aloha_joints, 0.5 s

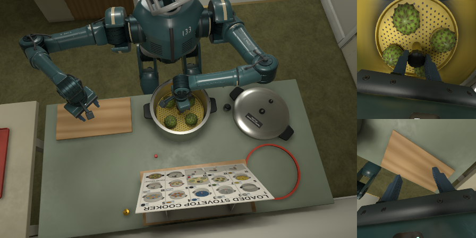R joints 119 78 -99 116 -76 105 -5, 361 -359 1023, 0 0 -100, 70 -72 0, 68. L joints 106 19 -100 114 -78 79 -164, 343 12 932, 0 -1 -100, -97 -23 0, 34. Torso joints 336. Base. Camera 767 -54 1962, -33 5 -94, 12 99 1
[1.849, 0.328, -1.744, 1.996, -1.367, 1.383, -2.855, 0.31, 2.075, 1.358, -1.722, 2.027, -1.326, 1.831, -0.081, 0.62, 0.336, 0.000, 0.000, 0.000]

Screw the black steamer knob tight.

[1.847, 0.327, -1.745, 1.989, -1.359, 1.384, -2.838, 0.45, 2.075, 1.358, -1.722, 2.027, -1.326, 1.831, -0.081, 0.62, 0.336, 0.000, 0.000, 0.000]
